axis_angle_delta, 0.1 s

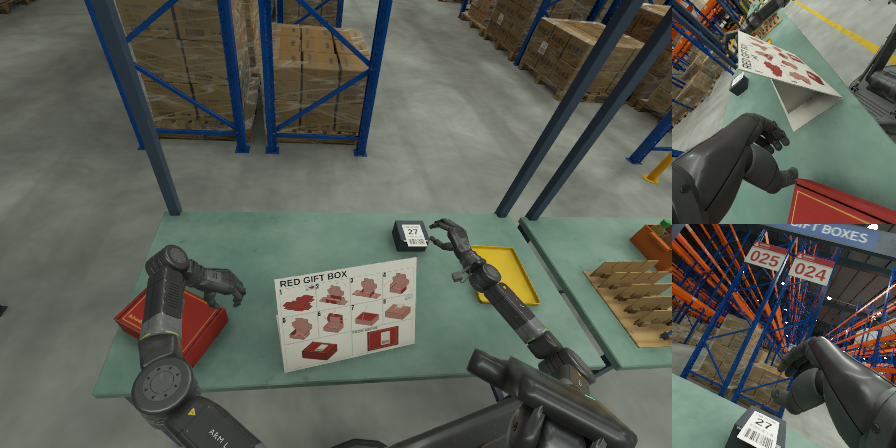R 625 -374 210, 83 25 -50, 53 -9 84, 25, tips 15 27 124, 21 67 126, 4 67 125, -12 68 122, -28 70 110. L 560 330 164, 1 0 -100, 5 100 0, 36, tips 15 -21 124, 21 -72 125, 4 -72 125, -12 -73 122, -28 -75 109. Base. Camera 18 266 1014, 64 -29 -71, -32 -94 9

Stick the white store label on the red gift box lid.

right position: -0.1 -0.3 -4.8; rotation: 0.04 -0.82 -0.57 2.6; gripper: 2.6; thumb: 0.0 0.0 0.0; index: 0.0 0.1 0.0; middle: 0.0 0.0 0.0; ring: 0.0 0.0 0.0; little: 0.0 0.0 0.0
left position: 0.0 0.0 0.0; gripper: 3.6; thumb: 0.0 0.0 0.0; index: 0.0 0.0 0.0; middle: 0.0 0.0 0.0; ring: 0.0 0.0 0.0; little: 0.0 0.0 0.0
base: 0.0 0.0 0.0
